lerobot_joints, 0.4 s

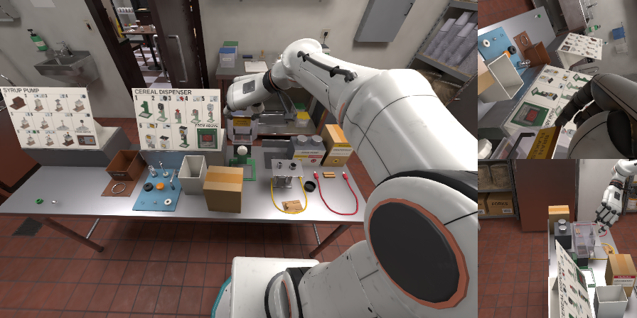R joints -3 -6 105 -116 -67 82, 591 166 404, 54 3 -84, -2 100 2, 42, tips 21 23 177, 21 110 178, 9 64 89, -15 61 79, -31 60 72. Torso joints 471. Base. Camera 21 159 778, 68 2 -73, 3 -100 0
{"j1.pos": -3.3, "j2.pos": -5.9, "j3.pos": 104.6, "j4.pos": -116.0, "j5.pos": -66.9, "j6.pos": 81.9, "grip.pos": 31, "thumb_x.pos": 21.4, "thumb_y.pos": 23.2, "thumb_z.pos": 176.6, "index_x.pos": 21.2, "index_y.pos": 109.6, "index_z.pos": 178.0, "middle_x.pos": 9.0, "middle_y.pos": 64.3, "middle_z.pos": 88.8, "ring_x.pos": -14.6, "ring_y.pos": 60.9, "ring_z.pos": 79.4, "little_x.pos": -31.4, "little_y.pos": 60.0, "little_z.pos": 72.4, "t1.pos": 471.5, "forward.pos": 0.0, "left.pos": 0.0, "turn_left.pos": 0.0}

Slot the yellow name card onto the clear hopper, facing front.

{"j1.pos": -3.0, "j2.pos": -5.9, "j3.pos": 104.9, "j4.pos": -115.7, "j5.pos": -66.9, "j6.pos": 81.3, "grip.pos": 20, "thumb_x.pos": 21.5, "thumb_y.pos": 32.7, "thumb_z.pos": 175.6, "index_x.pos": 22.4, "index_y.pos": 101.3, "index_z.pos": 177.3, "middle_x.pos": 9.0, "middle_y.pos": 64.3, "middle_z.pos": 88.8, "ring_x.pos": -14.9, "ring_y.pos": 61.3, "ring_z.pos": 78.9, "little_x.pos": -30.7, "little_y.pos": 59.9, "little_z.pos": 72.4, "t1.pos": 471.5, "forward.pos": -0.1, "left.pos": -0.1, "turn_left.pos": 0.0}
